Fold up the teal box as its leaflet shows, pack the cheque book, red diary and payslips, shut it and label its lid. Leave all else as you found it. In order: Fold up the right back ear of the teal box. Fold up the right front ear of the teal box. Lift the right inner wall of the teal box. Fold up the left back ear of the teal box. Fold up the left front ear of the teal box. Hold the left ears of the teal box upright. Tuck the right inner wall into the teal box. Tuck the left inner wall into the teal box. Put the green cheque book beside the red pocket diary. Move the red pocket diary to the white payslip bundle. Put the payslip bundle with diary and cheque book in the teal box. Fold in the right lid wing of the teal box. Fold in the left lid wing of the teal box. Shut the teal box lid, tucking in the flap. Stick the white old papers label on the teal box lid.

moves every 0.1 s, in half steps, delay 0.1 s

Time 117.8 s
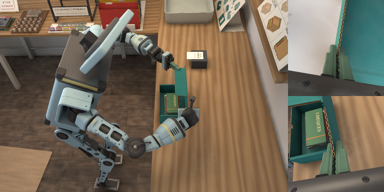C548 R539830516505564577600500494002e468804439 L532815578567504426495600501003e440812673

L496510498498504465528
L497500496499504488500
L499494497501502516500
L500492500501500532500
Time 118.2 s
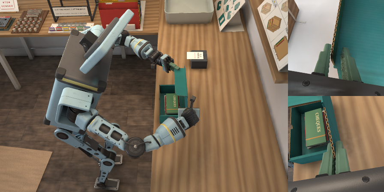C548 R539830516505564576600500494002e468804439 L531815577566493425510600499027e438817671

L499492502501500537500
L495490504503500538500
L491486513503500538500
L478478529503500538500
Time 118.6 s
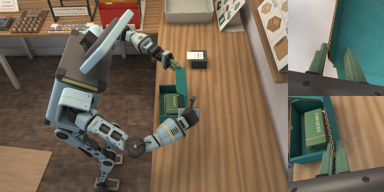C548 R539830516505564576600500493002e468804439 L531813578565512425483599501031e441809675

L467472546503500538500
L464468556501500537500
L468468558502500535514
L486482549502500535500
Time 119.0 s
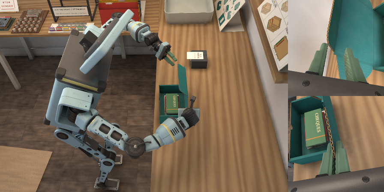C548 R539830516505564576600500493002e468804439 L524807589560530426457590502031e436791682

L503498538499502536500
L517508532498502538500
L522512527498502538500
L524516524498500538500
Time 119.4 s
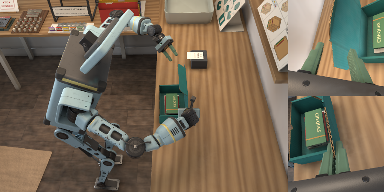C548 R539830516505564576600501493002e468803439 L525806597548545425435576503045e435787683

L524516524498500538500
L525516526498500538500
L525516526499502536500
L523514525499502536500
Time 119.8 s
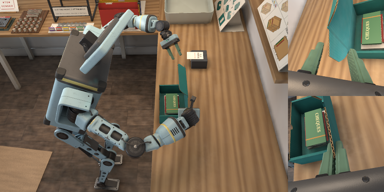C548 R539830516505564576600501493002e468803439 L530809602533556424416555503045e442790680

L521514525501500537500
L523514525500500538500
L524516524498500538500
L524518519499502536500
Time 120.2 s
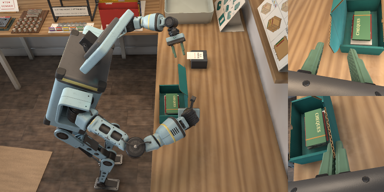C548 R539830516505564576600501493002e468803439 L535812607516563424405530505045e452792674

L528520512499502536500
L527528496500500534500
L525540477500500530500
L516546461501500516500
